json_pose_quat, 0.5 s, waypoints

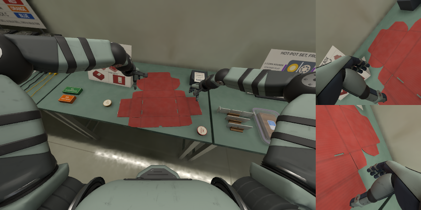R 590 -237 902, -9 -7 -99, 95 29 -10, 73, tips 13 -3 105, 18 83 106, 3 83 105, -10 84 102. L 579 119 1025, -5 4 -100, -100 8 5, 73, tips 13 3 105, 18 -82 105, 3 -83 105, -10 -84 102. Base. Head 0 54. Camera 129 -1 1432, 59 0 -81, 0 -100 0
{"right": {"position": [0.590, -0.237, 0.902], "rotation": [0.015, -0.592, -0.804, 0.052], "gripper": 0.073, "thumb": [0.013, -0.003, 0.105], "index": [0.018, 0.083, 0.106], "middle": [0.003, 0.083, 0.105], "ring": [-0.010, 0.084, 0.102]}, "left": {"position": [0.579, 0.119, 1.025], "rotation": [0.004, 0.678, -0.735, -0.030], "gripper": 0.073, "thumb": [0.013, 0.003, 0.105], "index": [0.018, -0.082, 0.105], "middle": [0.003, -0.083, 0.105], "ring": [-0.010, -0.084, 0.102]}, "base": [0.000, 0.000, 0.000], "head": [0.002, 0.942]}

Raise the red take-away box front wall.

{"right": {"position": [0.622, -0.234, 0.871], "rotation": [0.011, -0.629, -0.775, 0.062], "gripper": 0.075, "thumb": [0.013, -0.004, 0.105], "middle": [0.003, 0.084, 0.105], "ring": [-0.010, 0.083, 0.102]}, "left": {"position": [0.595, 0.188, 0.925], "rotation": [0.004, 0.677, -0.735, -0.031], "gripper": 0.075, "thumb": [0.013, 0.005, 0.104], "index": [0.018, -0.082, 0.106], "middle": [0.003, -0.082, 0.105]}, "head": [-0.003, 0.941]}
